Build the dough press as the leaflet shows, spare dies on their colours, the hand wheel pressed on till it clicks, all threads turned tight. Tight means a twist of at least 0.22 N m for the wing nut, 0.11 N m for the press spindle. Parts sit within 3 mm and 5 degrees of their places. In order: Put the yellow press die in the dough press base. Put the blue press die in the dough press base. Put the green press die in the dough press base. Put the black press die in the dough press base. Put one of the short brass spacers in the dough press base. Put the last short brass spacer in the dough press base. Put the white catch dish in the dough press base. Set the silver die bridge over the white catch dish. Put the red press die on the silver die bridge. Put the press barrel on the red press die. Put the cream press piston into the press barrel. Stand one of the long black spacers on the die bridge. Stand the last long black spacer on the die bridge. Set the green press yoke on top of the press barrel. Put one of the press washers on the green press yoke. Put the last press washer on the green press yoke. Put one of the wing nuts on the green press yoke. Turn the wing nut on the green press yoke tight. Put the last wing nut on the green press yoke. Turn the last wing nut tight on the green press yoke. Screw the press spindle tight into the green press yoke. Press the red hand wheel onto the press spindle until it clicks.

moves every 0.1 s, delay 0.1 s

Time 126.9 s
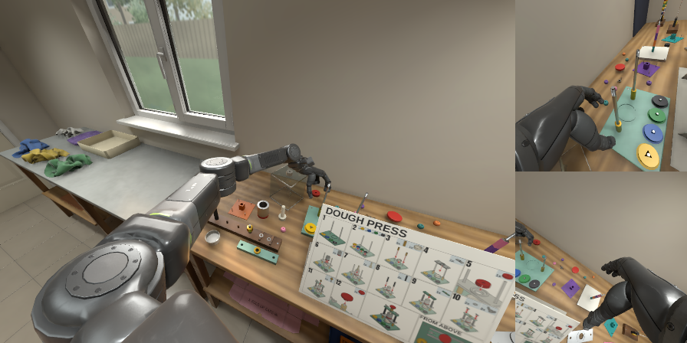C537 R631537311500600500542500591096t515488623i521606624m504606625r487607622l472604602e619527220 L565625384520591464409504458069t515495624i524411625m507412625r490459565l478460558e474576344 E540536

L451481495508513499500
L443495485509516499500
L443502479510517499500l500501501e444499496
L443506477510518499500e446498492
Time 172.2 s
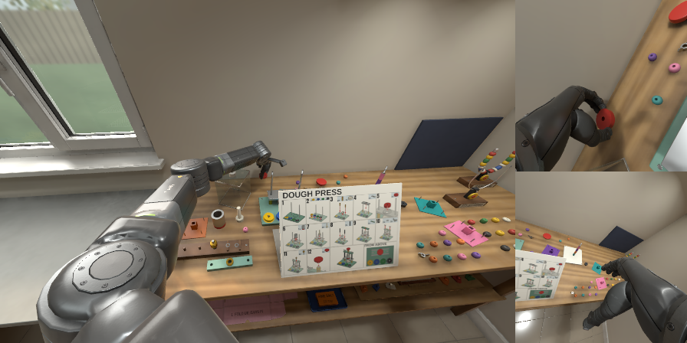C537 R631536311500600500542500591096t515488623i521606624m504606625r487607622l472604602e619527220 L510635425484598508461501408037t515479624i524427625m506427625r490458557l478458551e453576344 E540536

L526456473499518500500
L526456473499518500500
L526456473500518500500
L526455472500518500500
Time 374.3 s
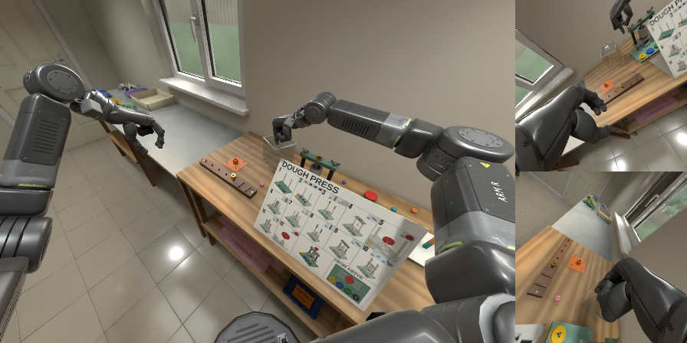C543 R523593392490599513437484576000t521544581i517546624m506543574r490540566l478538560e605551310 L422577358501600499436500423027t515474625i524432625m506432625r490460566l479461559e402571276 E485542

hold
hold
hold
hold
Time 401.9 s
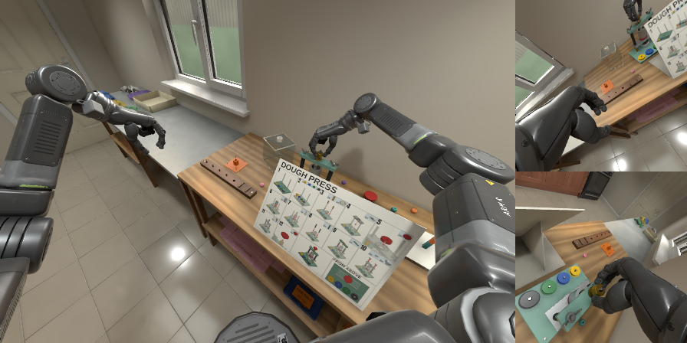C543 R566604389500600500404499529021t515529625i524564626m506565626r490540566l479539559e605560310 L421576358500600500436500423027t515474625i524432625m506432625r490460566l479461559e397572279 E485542

R500499498500530500500t502522493i498492497m500490496r500500498l500501498
R500498498500538500500t504532487i497487495m500486493r500500497l501500497
R499498498500539500500t503525491i498489496m500488495r500500497l501501497e519491482
R499498499500540500500t503525490i498487495m499487494r500500497l501501498
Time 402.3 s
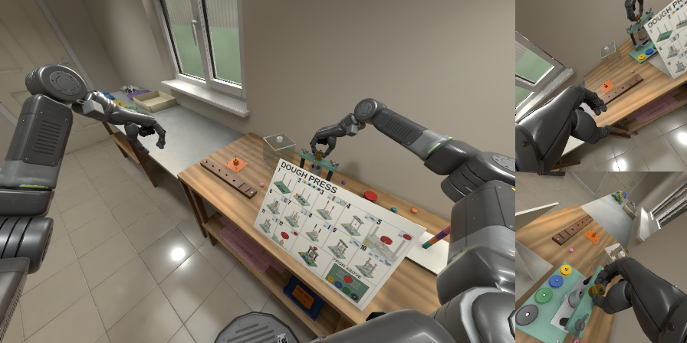C543 R566604389500600500424500565017t515531624i524563625m506564625r490540564l479539557e612559304 L421576358500600500436500423027t515474625i524432625m506432625r490460566l479461559e397572279 E485542

R499498499500540500500t504528489i498486495m499485494r500500497l500500498
R499498499500540500500t504530488i497485495m499484493r500500497l500500498
R499498499500540500500t504533485i497484494m499483492r500500497l500500498
R500497499500541500500r500501497l500501498
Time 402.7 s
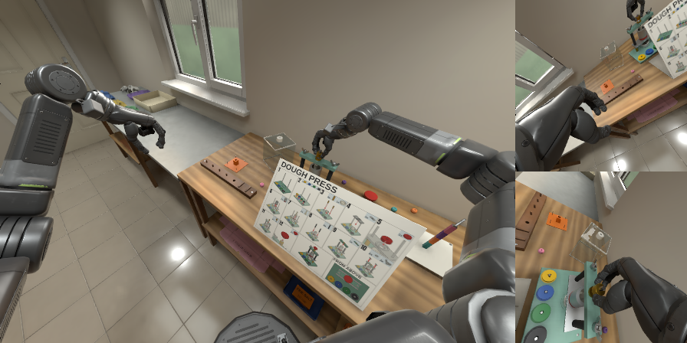C543 R566604389500600500469500595017t515531624i524563625m506564625r490540560l479540554e616556300 L421576358500600500436500423027t515474625i524432625m506432625r490460566l479461559e397572279 E485542

R500497499501540500500i497483494m500483492l500501498
R500497499501541500500t506532486r500501498l500501498e486496514
R500497499500541500500
R501497499500540500500
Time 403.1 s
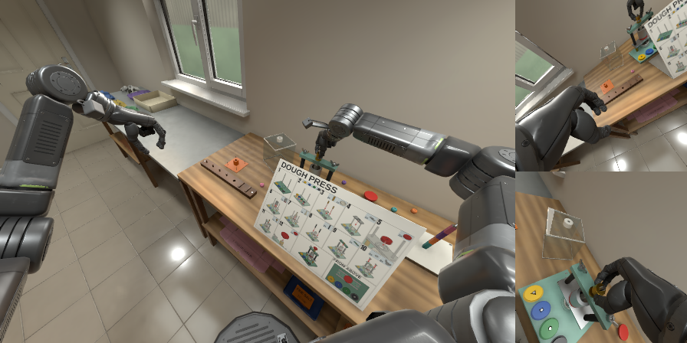C543 R565605389500600500524500597016t512532624i524562625m506564625r490541557l478541552e613556303 L421576358500600500436500423027t515474625i524432625m506432625r490460566l479461559e397572279 E485542

R500498498500495500500i497485494m499482492r499501499l500501499 L500499498
Rt511532485
hold
Rt507532485i496483493r500501499
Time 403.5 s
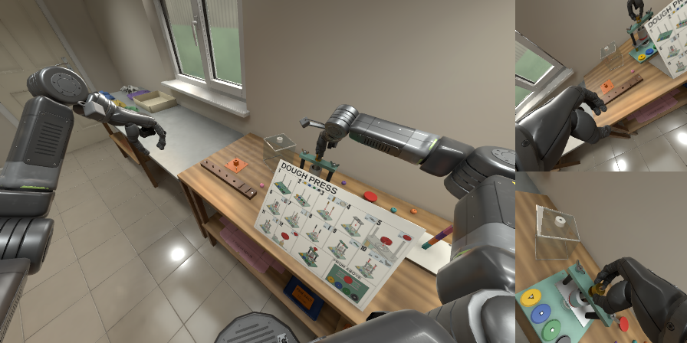C543 R565605389500600500527500596016t515532624i525563625m505564625r490542556l478542551e612556305 L422576358500600500436500423027t515474625i524432625m506432625r490460566l479461559e397572279 E485542

hold
R499498499500501500500
R499498499500508500500
R499498498500516500500
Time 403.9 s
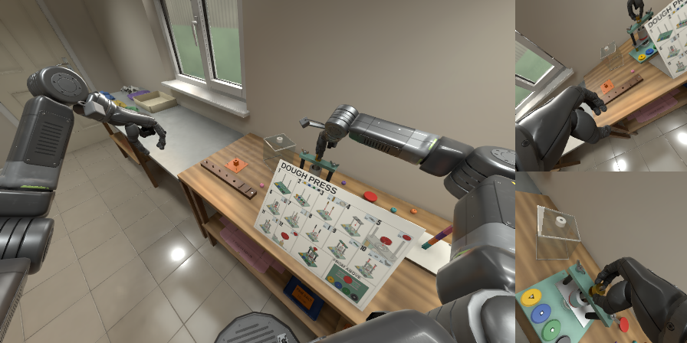C543 R565605389500600500528500596016t514532624i524563625m505564625r490543556l478542551e611556305 L421577358500600500436500423027t515474625i524432625m506432625r490460566l479461559e397572279 E485542

R500498498500514500500
R500498498
R500498498500502500500
hold
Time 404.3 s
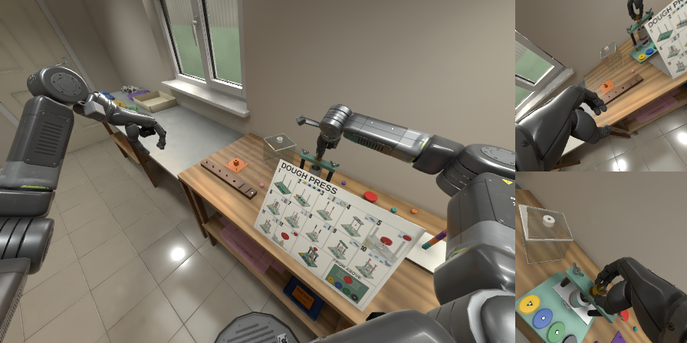C543 R565605389500600501541500591016t511532624i524562625m505564625r490543556l478542551e609557307 L422577358500600500436500423027t515474625i524432625m506432625r490460566l479461559e397572278 E485542

hold
Rt507518494i498491497m500490496
R501499498t501502500i500499500m500499500
Rt500499500i500501500m500501500
Rt500499500i500502500m500501500
Rt500499500i499502500m500502500
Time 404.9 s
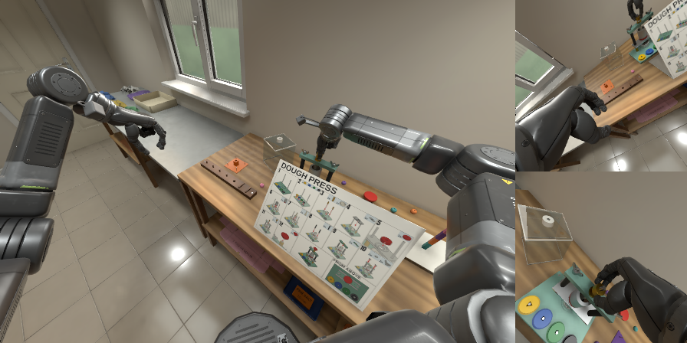C543 R565605389500600501541499591020t511530624i524565625m505566626r490543556l478542551e609557307 L421576358500600500436500423027t515474625i524432625m506432625r490460566l479461559e397572279 E485542

Rt500498500i499502500m500502500
Rt501491500i500507500m500507500r500498502l500499501
R498497499t503486500i500515500m501512500r500498506l501498505
R498488499t503483500i500518500m501516500r500499505l501497505e499493501
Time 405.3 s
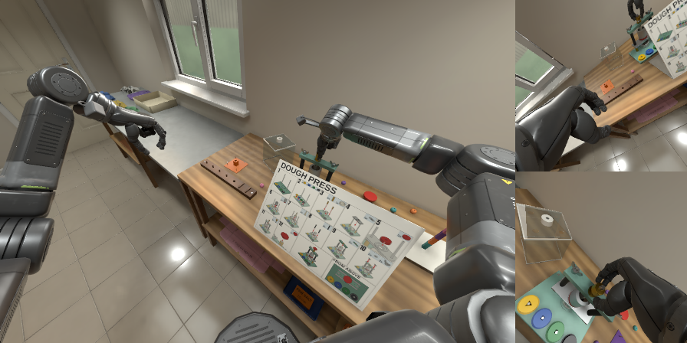C543 R565605389500600500542500591031t512524624i524570625m505571626r490541557l478542551e609557307 L421576358500600500436500423027t515474625i524432625m506432625r490460566l479461559e397572279 E485542

R501477498t502484500i500515500m501515500r500500503l501498505
R513468492t501490500i500507500m501508499r500500502l500500503
R526468486r500500502l500500503
R540479483500498500500r500500502
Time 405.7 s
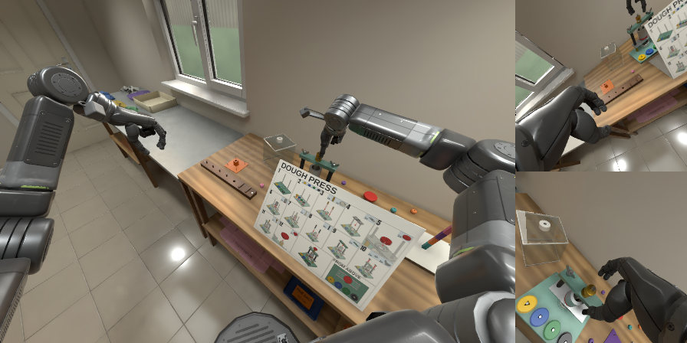C543 R569597388500600500542500591065t514507624i524587626m506587625r490541562l479539557e610554306 L422577358500600500436500423027t515474625i524432625m506432625r490460566l479461559e397572279 E485542

R547497482500495500500r500500502
R547517486500491500500r500500502
R543531490500489500500r500500502
R540538493500488500500
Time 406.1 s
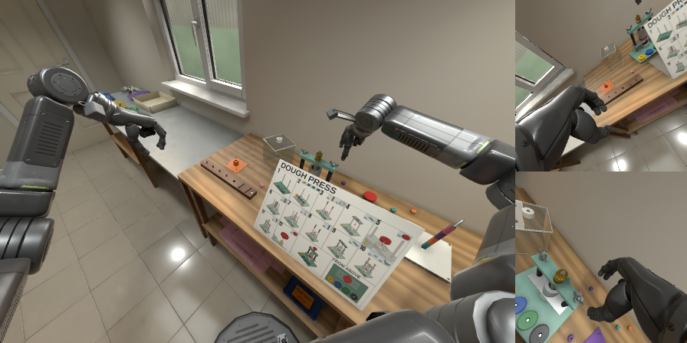C543 R586598382500600501533500594066t515506624i524587626m506587625r490541565l478539559e621554294 L421576358500600500436500423027t515474625i524432625m506432625r490460566l479461559e397572279 E485542

R538539494500488500500r500500501l500500501
R539540493500487500500
R539539493500487500500
R540539492500487500500
